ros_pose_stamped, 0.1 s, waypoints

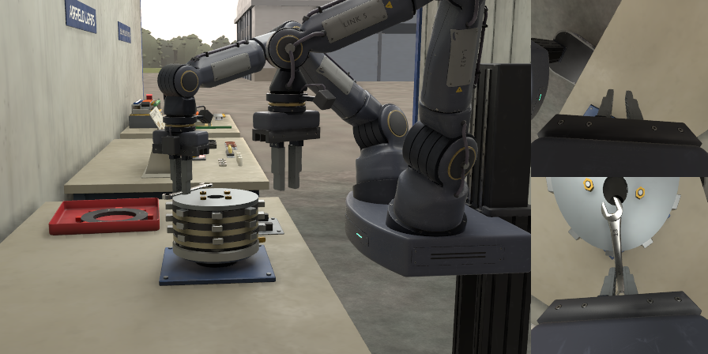R 563 57 1028, 0 0 -100, -84 54 0, 12. L 377 320 1087, 0 0 -100, 86 51 0, 21. Base. Camera 526 1374 1289, -10 -98 -18, -99 11 0
right_pose: {position: {x: 0.5628, y: 0.0575, z: 1.0280}, orientation: {x: 0.477, y: -0.879, z: 0.000, w: 0.001}}
right_gripper: {position: 0.0122}
left_pose: {position: {x: 0.3775, y: 0.3200, z: 1.0866}, orientation: {x: -0.496, y: -0.868, z: -0.001, w: 0.002}}
left_gripper: {position: 0.0210}
base: {forward: 0.0000, left: 0.0000, turn_left: 0.000}

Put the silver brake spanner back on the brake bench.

right_pose: {position: {x: 0.5822, y: 0.0827, z: 1.0287}, orientation: {x: 0.639, y: -0.769, z: 0.001, w: 0.002}}
right_gripper: {position: 0.0002}
left_pose: {position: {x: 0.3780, y: 0.3197, z: 1.0871}, orientation: {x: -0.498, y: -0.867, z: -0.001, w: 0.003}}
base: {forward: -0.0004, left: 0.0005, turn_left: 0.001}
